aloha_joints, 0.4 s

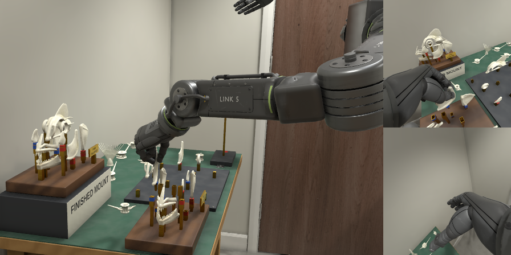R joints 43 132 -26 128 91 -37 119, 426 -403 498, 72 45 -53, 47 -88 -11, 81, tips 13 -10 103, 18 89 104, 3 90 105, -11 90 102, -24 88 86. L joints 54 67 -68 104 72 -37 46, 542 249 145, 0 -47 -88, -100 0 0, 1, tips 13 -31 105, 19 -45 106, 6 -45 106, -9 -34 50, -18 -34 45. Torso joints 766. Base. Camera 306 1133 424, 17 -96 -22, -98 -19 3
[0.949, 1.177, -1.181, 1.809, 1.254, -0.653, 0.797, 0.01, 0.013, -0.031, 0.105, 0.019, -0.045, 0.106, 0.006, -0.045, 0.106, -0.009, -0.034, 0.050, -0.018, -0.034, 0.045, 0.742, 2.299, -0.447, 2.239, 1.585, -0.642, 2.074, 1.00, 0.013, -0.010, 0.103, 0.018, 0.089, 0.104, 0.003, 0.090, 0.105, -0.011, 0.090, 0.102, -0.024, 0.088, 0.086, 0.766, 0.000, 0.000, 0.000]

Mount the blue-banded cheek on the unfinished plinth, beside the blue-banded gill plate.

[0.897, 1.155, -1.197, 1.773, 1.213, -0.594, 0.794, 0.00, 0.013, -0.039, 0.103, 0.019, -0.042, 0.105, 0.005, -0.041, 0.104, -0.009, -0.034, 0.050, -0.017, -0.034, 0.045, 0.744, 2.300, -0.449, 2.240, 1.585, -0.642, 2.074, 1.00, 0.013, -0.010, 0.103, 0.018, 0.089, 0.104, 0.003, 0.090, 0.105, -0.011, 0.090, 0.102, -0.024, 0.088, 0.086, 0.766, 0.000, 0.000, 0.000]
